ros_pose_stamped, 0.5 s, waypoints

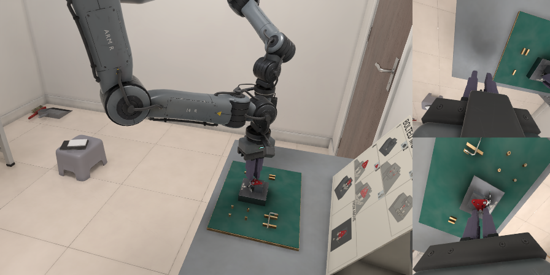R 363 -10 71, 0 0 -100, -82 -58 0, 12. L 362 202 122, 0 0 -100, 0 -100 0, 20. Base. Camera 380 -804 629, -18 85 -49, 97 22 3
right_pose: {position: {x: 0.3629, y: -0.0105, z: 0.0706}, orientation: {x: -0.889, y: 0.459, z: -0.001, w: 0.000}}
right_gripper: {position: 0.0122}
left_pose: {position: {x: 0.3615, y: 0.2016, z: 0.1220}, orientation: {x: 1.000, y: 0.000, z: 0.001, w: 0.000}}
left_gripper: {position: 0.0197}
base: {forward: 0.0000, left: 0.0000, turn_left: 0.000}

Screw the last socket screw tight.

right_pose: {position: {x: 0.3599, y: -0.0140, z: 0.0705}, orientation: {x: -0.963, y: 0.269, z: -0.002, w: -0.001}}
left_pose: {position: {x: 0.3616, y: 0.2017, z: 0.1223}, orientation: {x: 1.000, y: 0.000, z: 0.001, w: 0.000}}
